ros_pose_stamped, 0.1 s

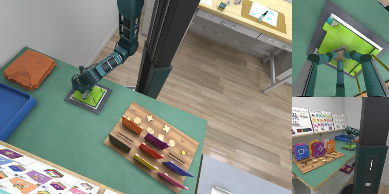R 334 111 48, 5 -3 -100, -83 56 -6, 20, tips 0 -20 152, 16 9 151, -14 8 150. Base. Camera 215 558 863, -25 -39 -89, -95 26 15
pose: {position: {x: 0.3343, y: 0.1111, z: 0.0481}, orientation: {x: -0.468, y: 0.883, z: -0.023, w: 0.016}}
gripper: {position: 0.0199}
thumb: {thumb_x: 0.0000, thumb_y: -0.0199, thumb_z: 0.1517}
index: {index_x: 0.0160, index_y: 0.0092, index_z: 0.1506}
middle: {middle_x: -0.0141, middle_y: 0.0082, middle_z: 0.1505}
base: {forward: 0.0000, left: 0.0000, turn_left: 0.000}

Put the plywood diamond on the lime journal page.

pose: {position: {x: 0.3339, y: 0.1107, z: 0.0457}, orientation: {x: -0.468, y: 0.883, z: -0.022, w: 0.016}}
gripper: {position: 0.0050}
thumb: {thumb_x: 0.0000, thumb_y: -0.0138, thumb_z: 0.1492}
index: {index_x: 0.0091, index_y: 0.0054, index_z: 0.1472}
middle: {middle_x: -0.0080, middle_y: 0.0042, middle_z: 0.1473}
base: {forward: 0.0003, left: 0.0000, turn_left: 0.000}
